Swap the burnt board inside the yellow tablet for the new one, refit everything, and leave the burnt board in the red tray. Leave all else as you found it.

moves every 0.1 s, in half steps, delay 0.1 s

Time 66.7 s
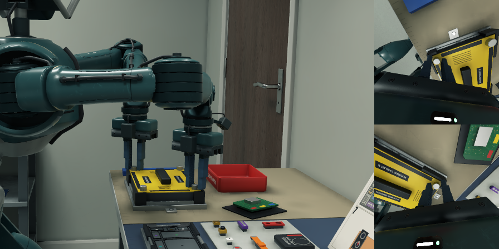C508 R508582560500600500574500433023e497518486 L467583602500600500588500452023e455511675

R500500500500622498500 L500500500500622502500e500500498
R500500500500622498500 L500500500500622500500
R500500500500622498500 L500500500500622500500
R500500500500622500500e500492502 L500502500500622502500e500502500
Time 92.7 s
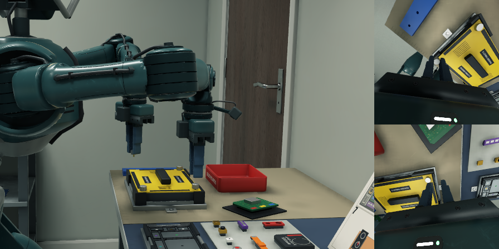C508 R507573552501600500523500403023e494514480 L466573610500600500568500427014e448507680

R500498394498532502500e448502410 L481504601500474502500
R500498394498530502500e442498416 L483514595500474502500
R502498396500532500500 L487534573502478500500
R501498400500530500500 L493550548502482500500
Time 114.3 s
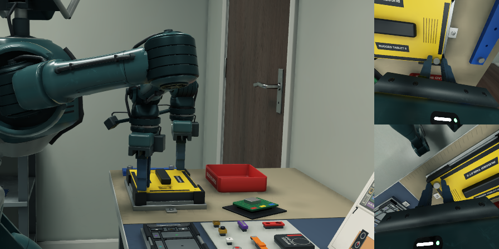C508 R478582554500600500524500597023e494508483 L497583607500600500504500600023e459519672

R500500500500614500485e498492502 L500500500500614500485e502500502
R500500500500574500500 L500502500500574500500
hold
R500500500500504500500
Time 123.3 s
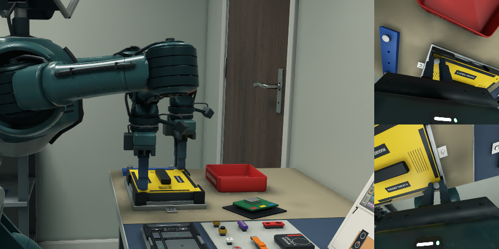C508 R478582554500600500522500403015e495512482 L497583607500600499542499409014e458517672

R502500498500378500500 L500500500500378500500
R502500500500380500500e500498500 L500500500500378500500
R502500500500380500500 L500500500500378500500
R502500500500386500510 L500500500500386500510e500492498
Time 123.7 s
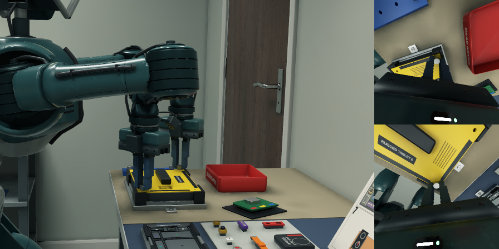C508 R478582554500600500589500454015e495513482 L497583607500600500597500474014e459516672

R502500500500426500509 L500500500500428500509
R500500500500470500500 L500500500500472500500
hold
R498500500500508500500 L500502500500508500500
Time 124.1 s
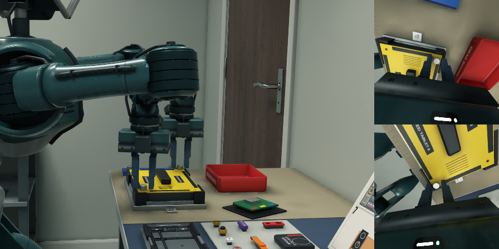C508 R478582554500600500600500497024e495513482 L497583607500600499598500517023e459515672

R500500500500550500500 L500502500500548500500
R500500500500594500500 L500500500500594500500
R500500500500616500500e498494500 L500498500500616500500e502500500
R500500500500620500500 L500500500500620500500
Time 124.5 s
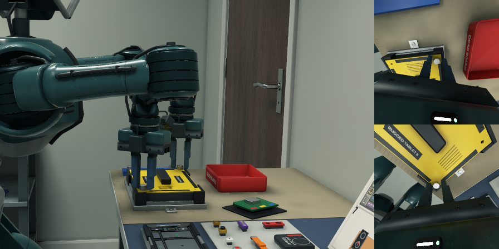C508 R478582554500600500589500454024e495513482 L497583607500600500596500473023e459516672

R500500500500622500500 L500500500500622500500
R500500500500622500500e500494500 L500500500500622502500e498504500
R500500500500622498500 L500500500502622502500
R500500500500622498500 L500500500502622500500
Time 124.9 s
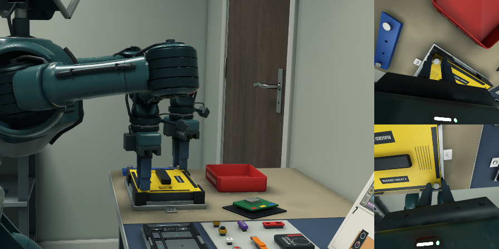C508 R478582554500600500522500402024e495512482 L497583607500600499542500409023e459517672

R500500500500622500500e500494502 L500500500500622500500e498502500
R500500500500622500500 L500500500500622502500
R500500500500622500500 L500500500500622502500
R500500500500622500500e500494502 L500502500500622502500e498504500
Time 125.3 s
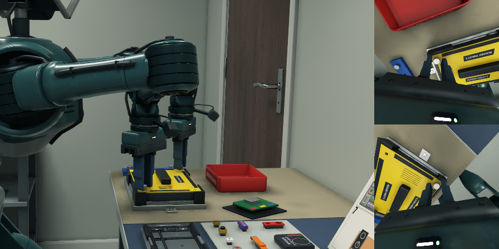C508 R478582554500600500439500421024e495511482 L497583607500600500457500410023e459517672

R500500500500622500500 L502500500500622500500
R500500500500620498500 L500498500500622500500
R500500500500620498500e500494502 L500500500500622500500e500502500
R500500500500622500500 L500500502500620500500
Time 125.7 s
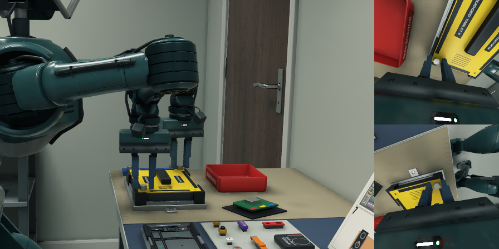C508 R478582554500600500400500496024e494510482 L497583607500600500403500476023e459519672

R500500500500622500500e498488502 L500500500500620500500
R500500500500622500500 L500500500502622502500
R500500500500622500500 L500500500502622502500e502502498
R500500500500622500500 L500500500500622500500
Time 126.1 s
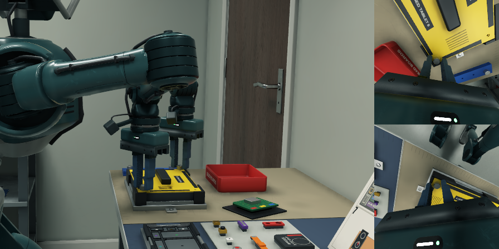C508 R478582554500600500433500574024e494509483 L497583607500600500419500559023e459519672

R500500500500622498500 L500500500500622500500e500500500
R500500500500622500500 L500500500500622502500
R500500500500622500500 L500500500500622502500e500500500
R500500500500622500500e498490504 L500502500500622502500
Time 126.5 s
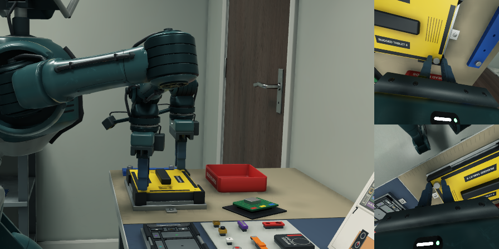C508 R478582554500600500514500599024e494508483 L497583607500600500493500600023e459520672

R500500500498620500500 L500500500500622500500
R500500500500614500485 L500498500500614500485
R500500500500574500500 L500500500500572500500e500500500
R500500500500528500500 L500500500500528500500
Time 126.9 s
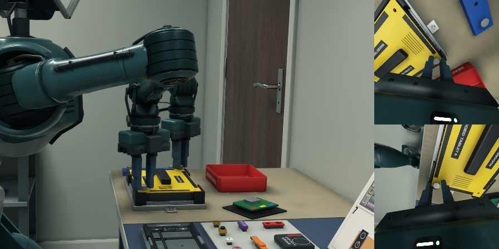C508 R478582554500600500582500557018e494506483 L497583607500600500569500573015e459520672

hold
hold
hold
R500500500500452500500 L500500500500450500500
R500500500500402500500 L500500500500402500500e500498500
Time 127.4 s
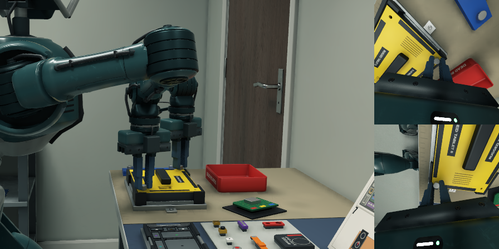C508 R478582554500600500585500553015e494506483 L497583607500600500572500569014e459520672

R500500500500380500500 L500500500500380500500
R500500500500380500500e500502500 L500500500500380498500e500494500
R498500500500378500500 L500500500500378498500
R498500498500378500500 L500500500500378498500
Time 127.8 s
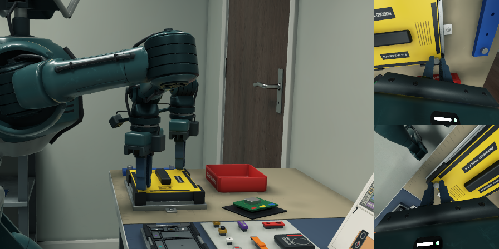C508 R478582554500600500524500597015e494507483 L497583607500600500504500600014e459520672

R498500498500378500500 L500500500500378500500e500496500
R498500498500378502500 L500500500500380500500
R498500498498378502500 L500500500500378498500
R500500498498378500500e500502500 L500500500500378498500e500494498
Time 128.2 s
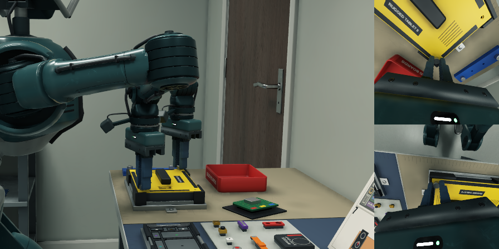C508 R478582554500600501441500581015e494509483 L497583607500600499426500567014e459519672

R500500496500378500500 L500500500500378500500
R500500496500378500500 L500500500500378500500
R500500496498380500500e500502498 L500500500500378500500e502496500
R500500496498380500500 L500500500500378498500
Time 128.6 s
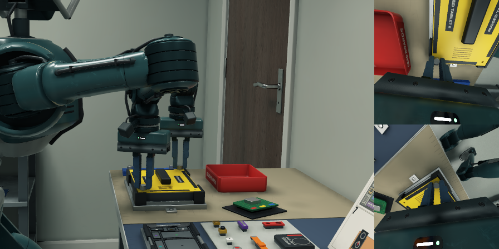C508 R478582554500600501400500506015e494510482 L497583607500600500401500486014e459519672

R500500496498378500500 L500500500500378498500
R502500496498378500500e500502498 L500500500500378498500e500494500
R502500496498378500500 L500500500500380498500
R502500496498378500500 L500500500500380500500
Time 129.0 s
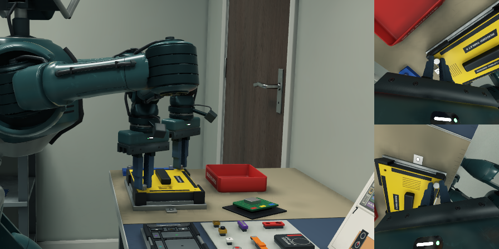C508 R478582554500600501431500427015e495511482 L497583607500600499448499415014e459518672

R502500498500378500500 L500500500500378500500e502496496
R502500498500378500500 L500500500500378500500
R502500498500378500500e500500500 L500500500500378498500
R502500498500380500500 L500500500500378500500
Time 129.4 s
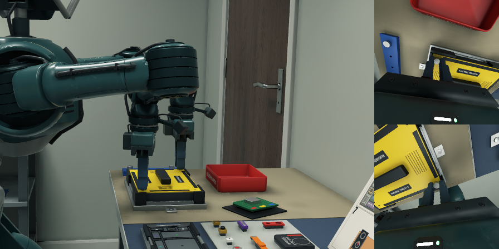C508 R478582554500600500512500401015e495513482 L497583607500600499532499405014e459517672

R502500500500380500500 L500500500500378500500e502488494
R502500500500378500500 L500500500500378500500
R502500500500378500500e500500500 L500500500500378500500
R502500500500386500510 L500500500500386500510
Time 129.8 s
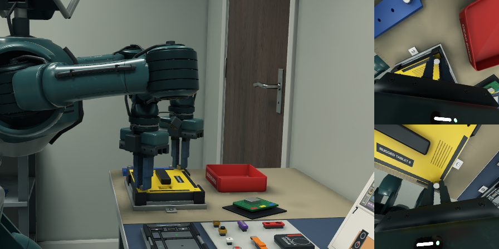C508 R478582554500600500584500445015e495513482 L497583607500600500593500464014e459515672

R502500500500426500508 L500500500500426500509
hold
R500500500500496500500
R500500500500508500500 L500500500500508500500
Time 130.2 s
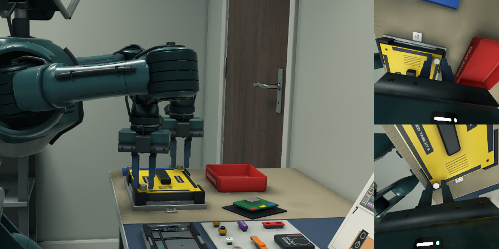C508 R478582554500600500600500497023e495513482 L497583607500600499598500517023e459515672

R500500500500548500500 L500500500500548500500
R500500500500594500500e500494502 L500500500500594500500e500500500
R500500500500616500500 L500500500500618500500
R500500500500620498500 L502500500500622500500
